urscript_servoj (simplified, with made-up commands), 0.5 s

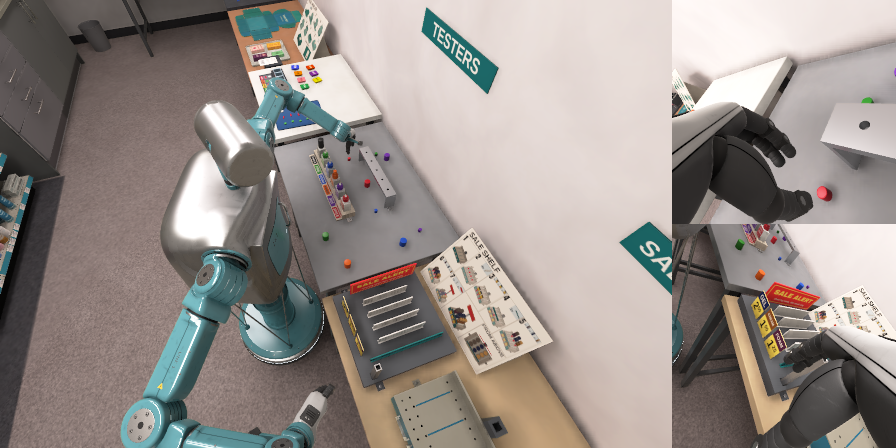R joints 124 116 -114 108 113 -81 -67, 280 -484 188, 0 0 -100, 50 86 0, 96, tips 15 -12 123, 21 106 124, 4 106 125. L joints 7 90 -31 105 39 -71 113, 360 611 83, 1 6 -100, -20 -98 -6, 38, tips 15 -20 124, 24 -73 125, 7 -74 125. Torso joints 342. Base. Camera 355 -535 1114, -4 56 -83, 100 4 -2
right: servoj([2.1677, 2.0190, -1.9828, 1.8769, 1.9736, -1.4067, -1.1683])
right: rq_move(0)
right: set_thumb([0.015, -0.012, 0.123])
right: set_index([0.021, 0.106, 0.124])
right: set_middle([0.004, 0.106, 0.125])
left: servoj([0.1285, 1.5793, -0.5480, 1.8301, 0.6832, -1.2460, 1.9733])
left: rq_move(154)
left: set_thumb([0.015, -0.020, 0.124])
left: set_index([0.024, -0.073, 0.125])
left: set_middle([0.007, -0.074, 0.125])
set_torso([0.342])
set_base([0.000, 0.000, 0.0000])

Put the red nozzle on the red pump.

left: servoj([0.2067, 1.3612, -0.5084, 1.7123, 0.6108, -1.4715, 2.0018])
left: rq_move(152)
left: set_thumb([0.016, -0.020, 0.124])
set_base([0.000, 0.000, -0.0003])
